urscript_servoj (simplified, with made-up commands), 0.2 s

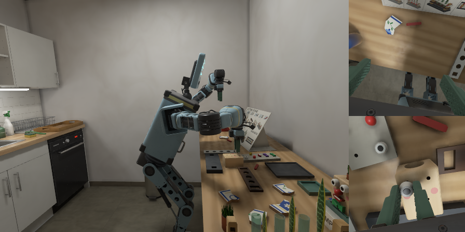R joints 126 64 -94 126 94 -90 58, 412 -280 89, 0 0 -100, 7 -100 0, 21. L joints 150 44 -76 108 126 -115 74, 378 210 354, 0 0 -100, 0 -100 0, 110. Torso joints 393. Base. Camera 187 -1363 451, -12 98 -14, 99 11 -5
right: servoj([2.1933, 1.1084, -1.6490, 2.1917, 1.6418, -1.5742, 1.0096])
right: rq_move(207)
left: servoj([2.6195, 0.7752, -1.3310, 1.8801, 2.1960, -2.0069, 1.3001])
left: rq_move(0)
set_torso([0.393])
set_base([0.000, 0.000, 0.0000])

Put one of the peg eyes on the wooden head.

right: servoj([2.1897, 1.1087, -1.6500, 2.1899, 1.6379, -1.5712, 1.0074])
right: rq_move(255)
set_base([0.000, 0.000, -0.0001])
